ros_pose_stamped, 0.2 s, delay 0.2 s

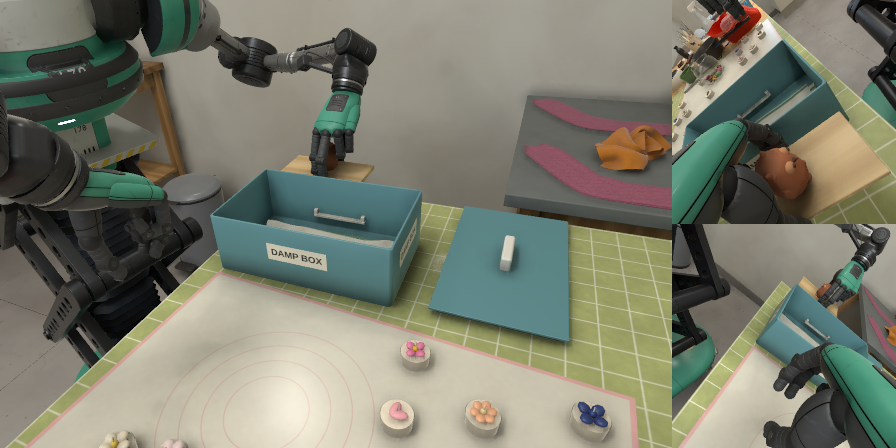R 398 -116 161, 0 0 -100, -24 97 0, 32, tips 15 23 124, 24 70 125, 6 70 125, -10 40 66, -21 39 59. L 350 315 92, 0 0 -100, -23 97 0, 74, tips 15 -4 125, 24 -93 126, 6 -93 125, -10 -42 56, -22 -41 51. Base. Camera 848 -298 458, -53 66 -53, 80 60 -5
right_pose: {position: {x: 0.3979, y: -0.1156, z: 0.1611}, orientation: {x: 0.121, y: -0.993, z: -0.002, w: 0.000}}
right_gripper: {position: 0.0318}
right_thumb: {thumb_x: 0.0153, thumb_y: 0.0231, thumb_z: 0.1239}
right_index: {index_x: 0.0236, index_y: 0.0698, index_z: 0.1252}
right_middle: {middle_x: 0.0061, middle_y: 0.0700, middle_z: 0.1250}
right_ring: {ring_x: -0.0102, ring_y: 0.0399, ring_z: 0.0660}
right_little: {little_x: -0.0213, little_y: 0.0388, little_z: 0.0592}
left_pose: {position: {x: 0.3502, y: 0.3150, z: 0.0924}, orientation: {x: 0.117, y: -0.993, z: 0.001, w: 0.001}}
left_gripper: {position: 0.0742}
left_thumb: {thumb_x: 0.0149, thumb_y: -0.0038, thumb_z: 0.1253}
left_index: {index_x: 0.0236, index_y: -0.0929, index_z: 0.1261}
left_middle: {middle_x: 0.0062, middle_y: -0.0930, middle_z: 0.1252}
left_ring: {ring_x: -0.0098, ring_y: -0.0420, ring_z: 0.0562}
left_little: {little_x: -0.0218, little_y: -0.0413, little_z: 0.0513}
base: {forward: 0.0000, left: 0.0000, turn_left: 0.000}

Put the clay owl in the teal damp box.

right_pose: {position: {x: 0.3977, y: -0.1157, z: 0.1610}, orientation: {x: 0.121, y: -0.993, z: -0.002, w: 0.001}}
right_thumb: {thumb_x: 0.0151, thumb_y: 0.0232, thumb_z: 0.1244}
right_middle: {middle_x: 0.0061, middle_y: 0.0699, middle_z: 0.1250}
right_ring: {ring_x: -0.0103, ring_y: 0.0399, ring_z: 0.0662}
right_little: {little_x: -0.0209, little_y: 0.0388, little_z: 0.0593}
left_pose: {position: {x: 0.3624, y: 0.2965, z: 0.1356}, orientation: {x: 0.223, y: -0.975, z: 0.001, w: -0.001}}
left_gripper: {position: 0.0597}
left_thumb: {thumb_x: 0.0168, thumb_y: -0.0347, thumb_z: 0.1223}
left_index: {index_x: 0.0232, index_y: -0.0785, index_z: 0.1263}
left_middle: {middle_x: 0.0063, middle_y: -0.0776, middle_z: 0.1240}
left_ring: {ring_x: -0.0100, ring_y: -0.0417, ring_z: 0.0562}
left_little: {little_x: -0.0214, little_y: -0.0413, little_z: 0.0512}
base: {forward: 0.0001, left: 0.0000, turn_left: 0.000}
